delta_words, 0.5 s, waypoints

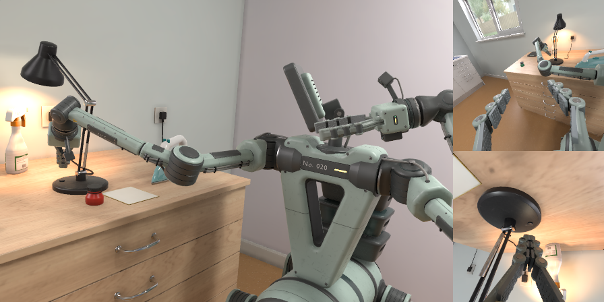R -475 306 1179, -28 73 62, -94 -7 -34, 0. L 216 106 839, -95 29 12, 12 -3 99, 82. Camera 1197, 1 19 98, 100 -8 0

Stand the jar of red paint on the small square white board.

R right 44 up 18 near 36 tipnear 19 cw 26 tipleft 12 open 56 L left 54 down 25 away 6 cw 3 close 1
